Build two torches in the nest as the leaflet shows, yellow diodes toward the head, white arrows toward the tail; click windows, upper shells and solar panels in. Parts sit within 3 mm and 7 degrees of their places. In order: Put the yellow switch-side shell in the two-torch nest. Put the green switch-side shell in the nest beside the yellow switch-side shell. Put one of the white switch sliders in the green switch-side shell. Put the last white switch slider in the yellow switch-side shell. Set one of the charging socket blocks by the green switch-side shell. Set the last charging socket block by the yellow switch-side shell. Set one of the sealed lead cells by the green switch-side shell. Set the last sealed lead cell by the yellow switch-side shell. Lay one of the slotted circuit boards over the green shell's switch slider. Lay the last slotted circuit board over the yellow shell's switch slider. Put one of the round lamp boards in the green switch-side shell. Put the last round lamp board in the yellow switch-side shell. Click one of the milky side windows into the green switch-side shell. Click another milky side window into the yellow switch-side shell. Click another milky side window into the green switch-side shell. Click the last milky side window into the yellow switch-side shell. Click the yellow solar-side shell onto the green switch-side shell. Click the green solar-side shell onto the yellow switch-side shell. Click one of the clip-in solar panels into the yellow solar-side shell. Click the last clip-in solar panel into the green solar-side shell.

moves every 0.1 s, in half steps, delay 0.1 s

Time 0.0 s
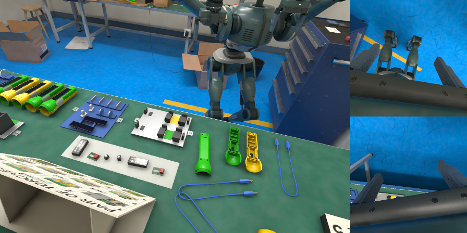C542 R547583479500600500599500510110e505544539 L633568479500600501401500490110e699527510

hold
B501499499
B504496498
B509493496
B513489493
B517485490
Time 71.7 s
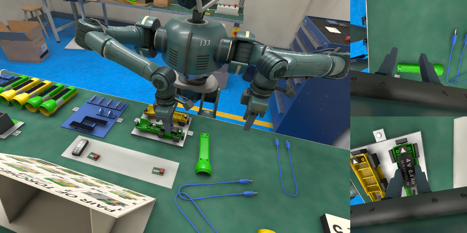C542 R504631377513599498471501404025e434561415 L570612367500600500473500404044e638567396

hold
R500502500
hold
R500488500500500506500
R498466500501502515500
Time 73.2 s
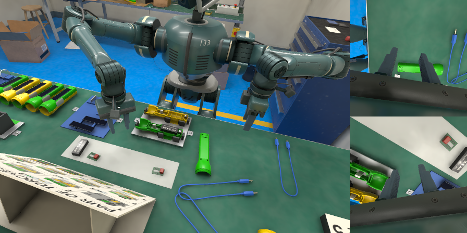C542 R458622366500600500408500460039e420556428 L570612367500600500473500404044e638567396

R387502474500560500500
R389502474500558502500
R402514478500552502500e493510504
R426536482498540500500
R453548488498524500500
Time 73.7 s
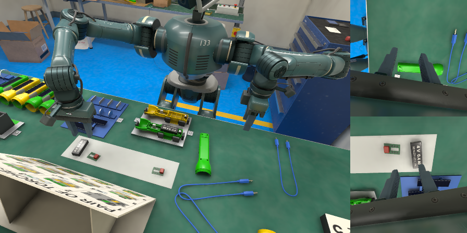C542 R430625359501600500401501512039e415559432 L570612367500600500473500404044e638567396

R479548495500510500500
R496532499500502500500
R502514500
hold
R500500500
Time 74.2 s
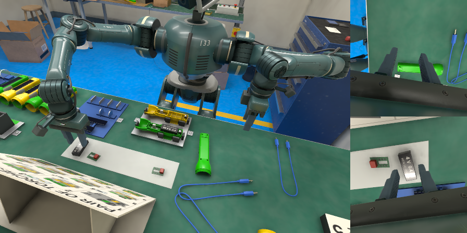C542 R426633358501600500402501519039e414564431 L570612367500600500473500404044e638567396

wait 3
R502512500
R504524501
R502526500
R502520500
R500512500
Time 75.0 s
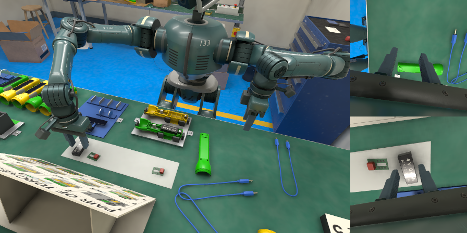C542 R426638358501600500402501519039e414566430 L570612367500600500473500404044e638567396

hold
R500500500
hold
R500500500500500498482
hold
R500500500500500500500
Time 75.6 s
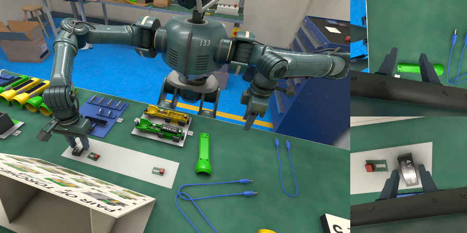C542 R426639358502600500402502519034e414567430 L570612367500600500473500404044e638567396

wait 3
R500500500500500500495
hold
hold
R500476500
R502448500500498502500
R517420506500492502500
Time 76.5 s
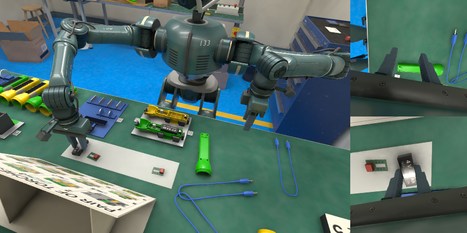C542 R426637358502600500402502519025e414566431 L570612367500600500473500404044e638567396

R535410517501484502500
R567432531501468502500e504458517
R594466544500454500500e502466515
R607490551500446500500e504478509
R609498552500446498500e508486500
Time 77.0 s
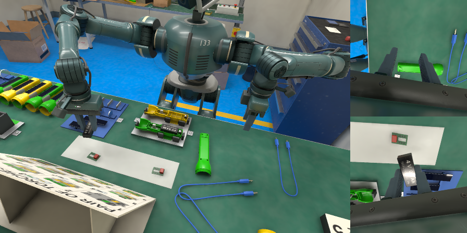C542 R443619366499600500400499491025e415555435 L570612367500600500473500404044e638567396

R609500550502446499500e513488491
R611502550502444499500e518486484
R613502551500444498500
R611500552500446498500
R609500552500446500500
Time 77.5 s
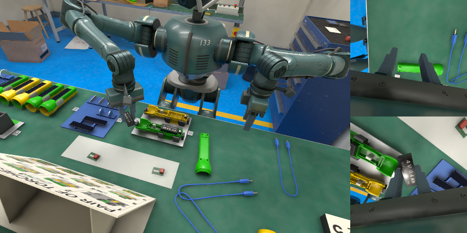C542 R473619380500600500419500442025e421551430 L570612367500600500473500404044e638566396

R609500550500446500500
R609500550502446499500
R607502551502446499500e562490460
R598516547505452495500e559500461
R579528538508462492500
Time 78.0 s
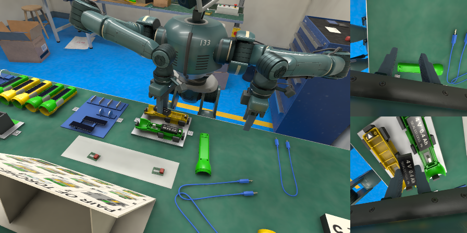C542 R500620393499600500454500411025e433549422 L570612367500600500473500404044e638566396

R546538522511476490500
R517538506511490490500
R502524500
hold
R500500500
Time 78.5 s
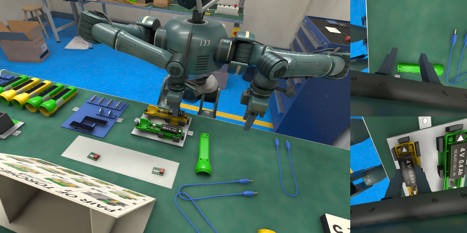C542 R511628398506599508473510404025e438555415 L570612367500600500473500404044e638567396

hold
hold
R500502498500502500500
R500506498
R500506500
R500504500
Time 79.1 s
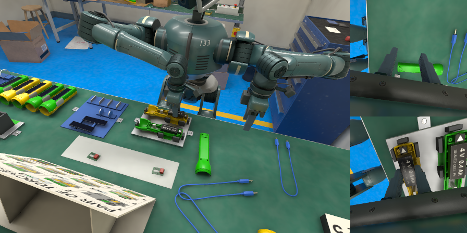C542 R511628398506600508472509405025e438555415 L570612367500600500473500404044e638567396

R498504500
R496502499
R498502500495500503500
R500504500490500508500
R500506500490500508500
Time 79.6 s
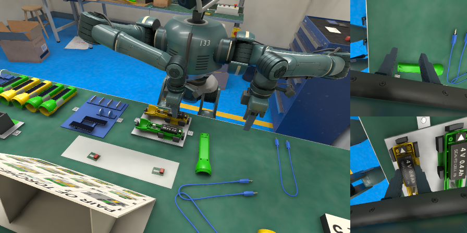C542 R511630398504600506471507404025e440554415 L570612367500600500473500404044e638567396

R500508500492500506500
R500506500
hold
hold
R500500500
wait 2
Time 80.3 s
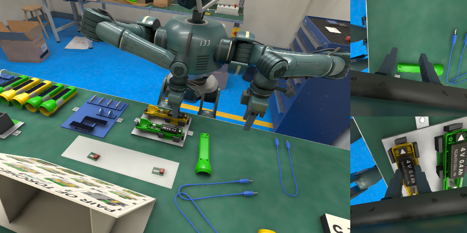C542 R511630398500600501471501404025e441553415 L570612367500600500473500404044e638567396

hold
R500500500500500500510
R500500500500500500508
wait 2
R500492498
R499470496
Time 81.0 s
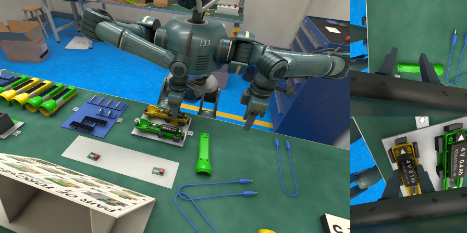C542 R511630398500600501471501404033e441553415 L570612367500600500473500404044e638567396

R496458474498500501500
R488466433498498501500
R480480396500496500500
R474492380500496500500
R475500378500494502500
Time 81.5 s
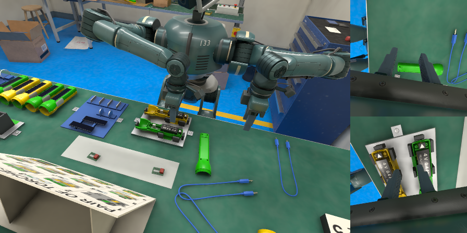C542 R507622378500600500473500404033e442555413 L570612367500600500473500404044e638567396

R475502376500494502500
R475502376500496500500
R474502380498496500500
R478510389498494501500
R483534411498496500500
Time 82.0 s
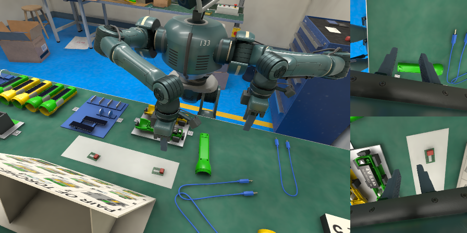C542 R500623346500600501478501402033e456565405 L570612367500600500473500404044e638567396

R489552437500498500500
R494554468500498500500
R499544489
R500524498498500500500
hold
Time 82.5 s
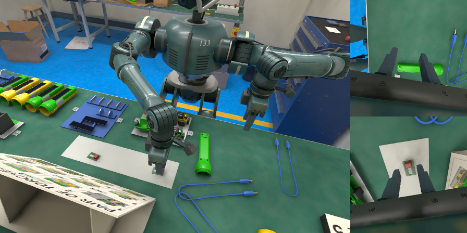C542 R499634337501600501479502402033e463574402 L570612367500600500473500404044e638567396

hold
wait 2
R500510500500500500495
R498522500
R498524500
R500520500500502500500
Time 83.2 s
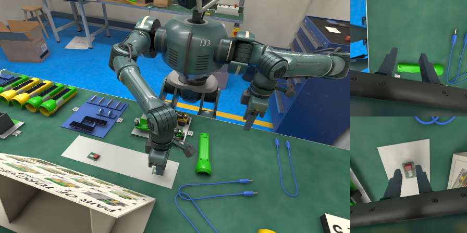C542 R499637337501600501479501402028e462575402 L570612367500600500473500404044e638567396

R500512500
hold
hold
R500500500500500500483
hold
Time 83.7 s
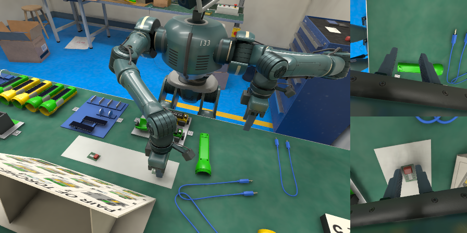C542 R498639337501600501478501402028e462577402 L570612367500600500473500404044e638567396

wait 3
R500500500500500500495
R500500500500500500504
hold
hold
R500474500
R500442502
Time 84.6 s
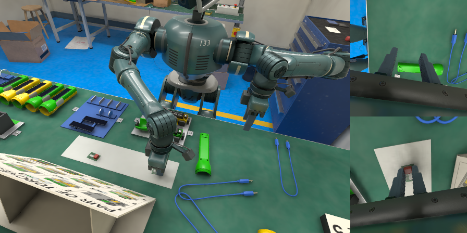C542 R498638337501600501478501402015e462576402 L570612367500600500473500404044e638567396

R499412514498500501500e485442511
R498400533498502501500e469428519
R493426562500504502500
R490464590502504500500
R488486608502506499500
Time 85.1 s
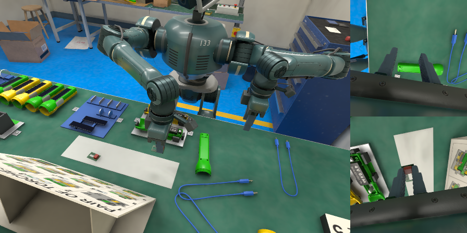C542 R497618350500600499476499403015e450560408 L570612367500600500473500404044e638567396

R487496620502506499500
R487508618503506497500
R487522610507506496500e437488540
R490534580510504492500
R497544538511502490500
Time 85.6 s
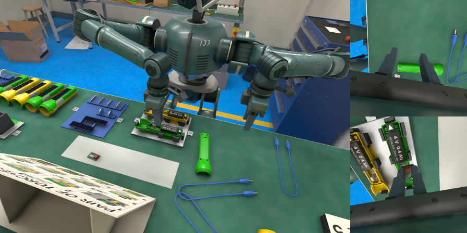C542 R494621379503600502471503404015e431555419 L570612367500600500473500404044e638566396

R500538510510500492500
hold
hold
R500500500
hold
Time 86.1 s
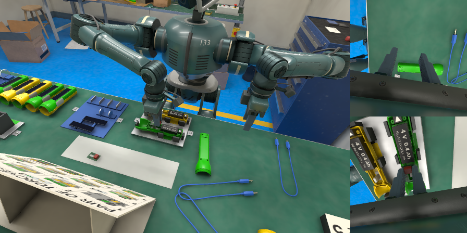C542 R494626380506600507472508404015e430559419 L570612367500600500473500404044e638566396

hold
R500502500
R500512498
R500522498499500498500
R500520500
R500510502
R498504500
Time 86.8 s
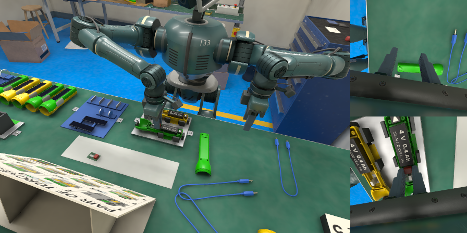C542 R494629380507600506472508404015e429561418 L570612367500600500473500404044e638566396

R499502498500500502500
R499504498497500505500
R500506500492500508500
R500508500492500508500
R500504500495500505500
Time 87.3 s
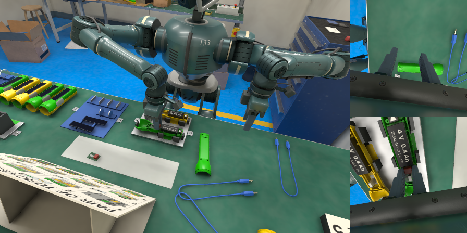C542 R493630380503600503471503404015e430560418 L570612367500600500473500404044e638567396

R502502500497500503500
hold
R500502500
hold
hold
R500502500500500500513
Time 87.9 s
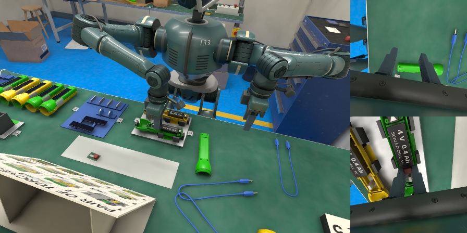C542 R494631380501600501471501404015e431559418 L570612367500600500473500404044e638566396

hold
hold
hold
R498486500
R495464497
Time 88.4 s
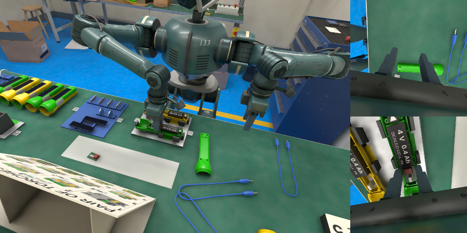C542 R493630380501600501471501404028e431559418 L570612367500600500473500404044e638566396

R471456483500502502500
R435466461500504502500
R408480446500506500500
R398492440500506500500
R394500439500504502500e475512517
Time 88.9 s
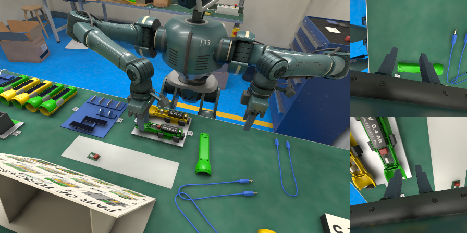C542 R475622369500600500468500405028e424559423 L570612367500600500473500404044e638566396

R394502439500504502500e485510509
R396500437500504502500
R396502437500504500500
R408516446500504500500
R430540460500504500500
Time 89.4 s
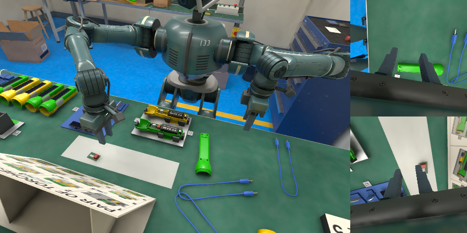C542 R447624353501600501464501407028e422564423 L570612367500600500473500404044e638567396

R457552475
R483552487498500500500
R497536495498500500500
R500516500
hold
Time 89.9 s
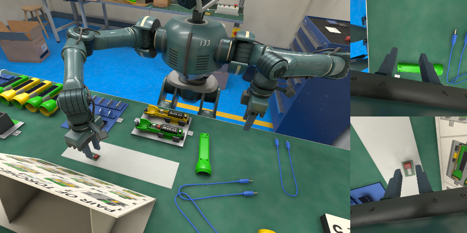C542 R442634349501600500463501407028e422570421 L570612367500600500473500404044e638567396

hold
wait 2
R500512500500502500500
R502522500500504500500
R501526502
R500520502
